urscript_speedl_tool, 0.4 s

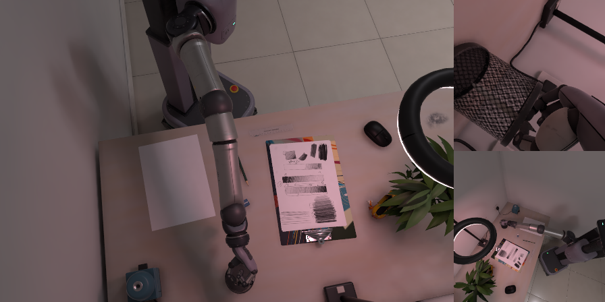R 33 995 -35, -44 38 -81, 87 -2 -49, 0, tips 15 29 91, 16 46 92, 5 37 57, -9 35 51. Camera 1851, 1 94 34, 100 -1 0

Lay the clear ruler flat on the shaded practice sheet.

speedl(in_tool([0.000, 0.000, 0.000, 0.00, 0.00, 0.00]), a=5)
rq_move(233)
set_thumb([0.000, -0.008, 0.001])
set_index([-0.003, 0.015, 0.000])
set_middle([0.000, 0.000, 0.007])
set_ring([0.000, -0.002, 0.007])
